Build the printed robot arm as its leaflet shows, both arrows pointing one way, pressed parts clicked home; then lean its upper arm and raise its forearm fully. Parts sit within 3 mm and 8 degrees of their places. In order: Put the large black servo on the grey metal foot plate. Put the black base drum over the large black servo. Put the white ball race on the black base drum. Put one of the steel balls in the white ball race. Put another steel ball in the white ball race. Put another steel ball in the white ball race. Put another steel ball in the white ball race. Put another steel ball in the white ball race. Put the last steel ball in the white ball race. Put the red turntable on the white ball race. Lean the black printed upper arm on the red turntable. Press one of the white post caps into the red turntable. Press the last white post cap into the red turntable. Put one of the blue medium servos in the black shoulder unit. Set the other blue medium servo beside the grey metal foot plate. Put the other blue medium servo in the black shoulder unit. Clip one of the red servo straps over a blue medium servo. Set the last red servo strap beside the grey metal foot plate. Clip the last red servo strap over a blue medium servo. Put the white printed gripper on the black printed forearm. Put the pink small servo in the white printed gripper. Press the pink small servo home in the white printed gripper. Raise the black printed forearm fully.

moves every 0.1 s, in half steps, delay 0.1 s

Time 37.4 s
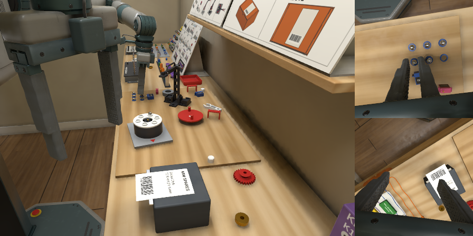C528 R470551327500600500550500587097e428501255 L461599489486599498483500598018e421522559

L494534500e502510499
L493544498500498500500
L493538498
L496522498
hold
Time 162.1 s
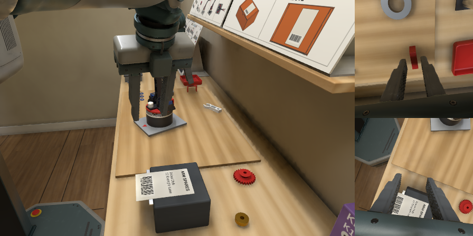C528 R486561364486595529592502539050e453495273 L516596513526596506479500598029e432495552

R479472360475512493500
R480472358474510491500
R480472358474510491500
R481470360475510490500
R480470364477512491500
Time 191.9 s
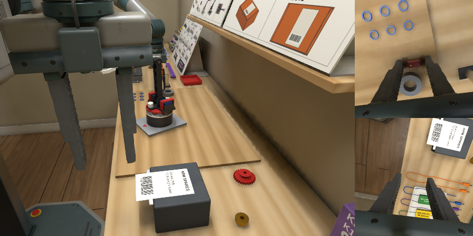C528 R479551314500600500597500524050e422496252 L478605507500600501493499600045e421502560

hold
hold
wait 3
L499480498499502498500
L496458490499504498500
L492432467500514500500
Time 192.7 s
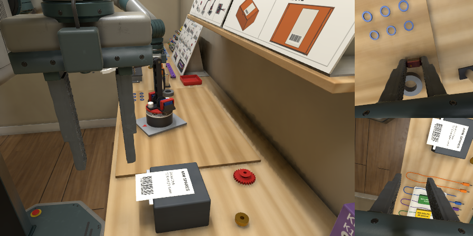C528 R480552314500600500597500524050e422496252 L478605507500600501493499600030e421502560

L484418439503526500500e521456484
L480408416503536500500e535448473
L478406405503538500500e542442463
L476408399503540500500e547444456
L476410396503540500500e550444451
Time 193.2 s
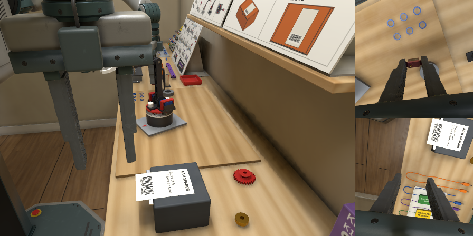C528 R479552314500600500597500524050e422495252 L475588494502600501511498599030e425493557

L473412393501540502500e555442441
L474418390501538502500
L471424387500538500500
L471428385500538500500
L471430385500536500500
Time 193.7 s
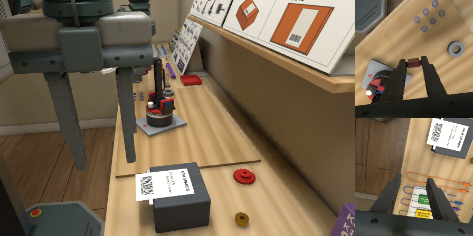C528 R480551314500600500597500524050e422496252 L470570471502600503539496592030e436480544

L471430385500536500500e555442407
L471430385502536499500
L471430382502538499500
L471430382502538499500
L473432383501538502500
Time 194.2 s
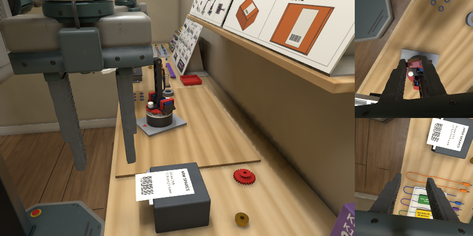C528 R480552314500600500597500524050e422495252 L465555446504600504563495578030e447468525

L473432386501536502500
L472438392500534500500e524456397
L476466415500528500500
L483498444499518498500
L490514474
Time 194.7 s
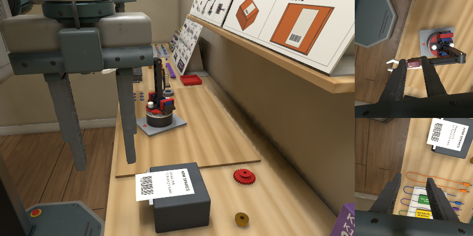C528 R480552314500600500597500524050e422495252 L459542422505600504581494559030e454458503

hold
L498504501500502500500
hold
hold
L496502501500500497500
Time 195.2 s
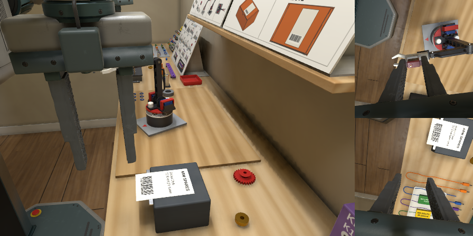C528 R480552314500600500597500524050e422495252 L459544418505600504583494555030e456459499

L494504500502500496500
L494510500502500493500
L496516501
L498520501
L500522503
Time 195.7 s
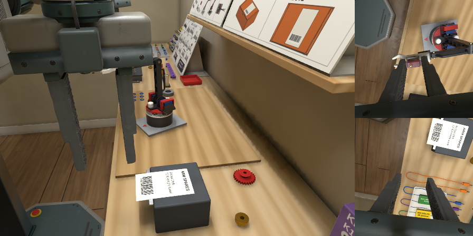C528 R480552314500600500597500524050e422495252 L458546418508600505583491555030e456458497

L500516503
hold
hold
hold
hold
L497498503500500500510
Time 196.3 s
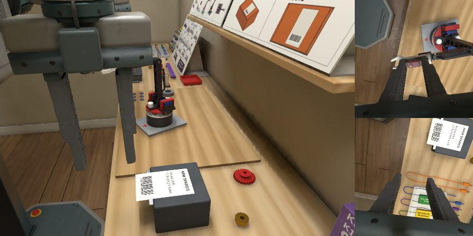C528 R479552314500600500597500524050e422495252 L458549418508600505583490555030e457460497

L497498503500500500506
hold
hold
R497498503500500500486 L497496503
R495498515502504506500 L496480501
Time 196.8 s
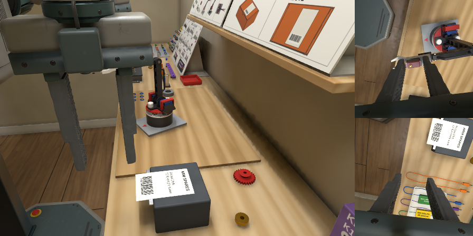C528 R480552314500600500597500524050e422495252 L458549418508600505583490555036e457460497

R492500531505508512500 L494462505
R489500552508512522500 L491452526499496498500
R485502568511516528500 L488456556499490498500
R484502583513520534500 L485470593497484497500e454488593
R482502590513522536500 L483486618496482495500e442500619
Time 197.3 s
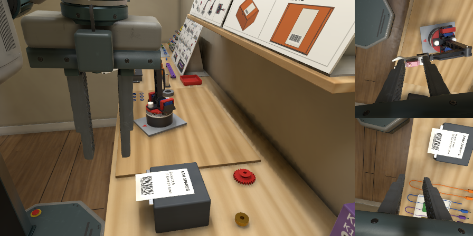C528 R478552320490599505598509519036e428494255 L457542422509600505582490557036e454457502

R482502590514524538500 L482496632496480495500e432512636
R482500590514524538500 L481498636495480497500e424522638
R483500587516524537500 L482498635496480498500
R483500587516522537500 L482498635497480497500
R484500588516522537500 L482498635497480497500
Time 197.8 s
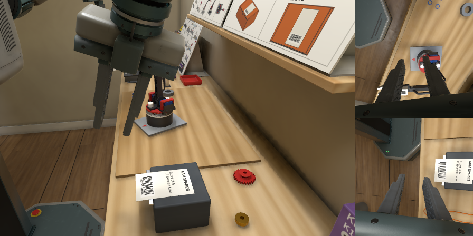C528 R475553339465592518594535504036e441493264 L454540448511599502573490568036e438459530

R485500590514522538500e551512540 L482498635497478497500
R485498590514524538500e547514539 L482498635497478497500
R487498588514524538500e541516535 L482500638497478497500
R487498588516524537500 L481500636496480495500
R488498587516524537500 L479502635498480494500e365572586
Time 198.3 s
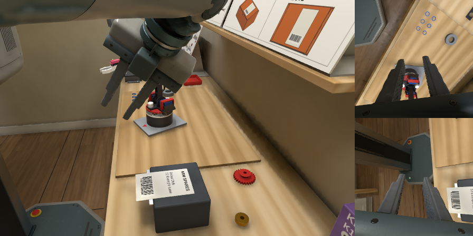C528 R472553358446576535580560494036e451496272 L451540477513599501561491579036e414470556

R490496589516524537500 L478504633498480494500e364574573
R490496589516524537500 L475510633498480494500e364580560
R491496587516522537500 L474516631498480494500
R491496587516522537500 L468520631496480493500
R493496586516524537500 L467522630498482491500
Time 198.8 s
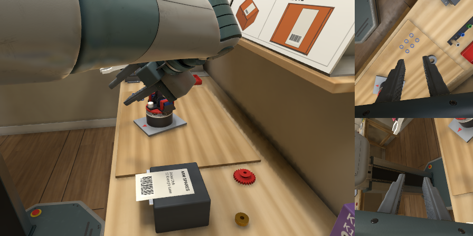C528 R470553377435555552559580490036e458502278 L446542505517599499549492587036e383487573

R493496586516524537500 L464524629501486489500
R493496583514524538500 L461522629505492488500
R494496585514524538500e519552528 L460522628508500485500
R496496583514524538500e517550525 L457520627513506481500e374598480
R496496583516524537500e514552525 L459516623514512480500e383594472
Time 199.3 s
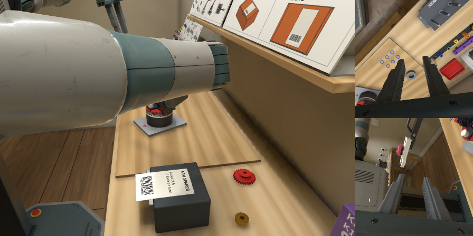C528 R469552396433530568533594491036e463513284 L439547533525597500540489591036e353508576

R496496583516524537500 L465512602515512481500e408582471
R497496579515524535500 L473508579512510487500
R498496565512520529500 L484504546509506492500
R499498548510516523500
R500498527
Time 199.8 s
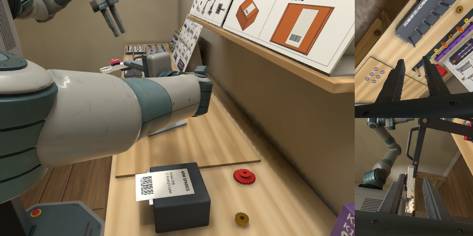C528 R468552413441506580507600498036e465524289 L432551554537593505545477586036e333525570

hold
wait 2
R497498497
hold
hold
R497498497 L500496497
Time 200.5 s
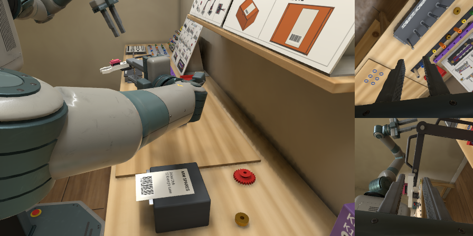C528 R469551417444500583501600500036e465527290 L432551554537593506545476586036e333525570

R498498494 L499496496
hold
hold
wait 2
R491498508
R482498519501502502500
